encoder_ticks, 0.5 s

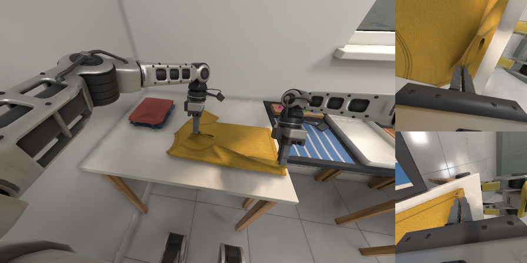R joints 94 34 -117 72 -60 96 -57, 419 -231 45, -56 0 -83, -83 -1 56, 5. L joints 93 12 -107 57 115 -92 -47, 494 84 74, -33 -1 -94, -94 -1 33, 4. Torso joints 303. Base. Camera 121 14 439, 70 12 -70, 17 -99 0
3113,2430,721,2873,1366,3141,1395,5,3104,2188,836,2701,3354,999,1515,4,303,0,0,2048

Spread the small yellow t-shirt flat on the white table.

3073,2374,721,2754,1392,3206,1344,6,3046,2115,836,2529,3348,965,1428,7,303,0,0,2048
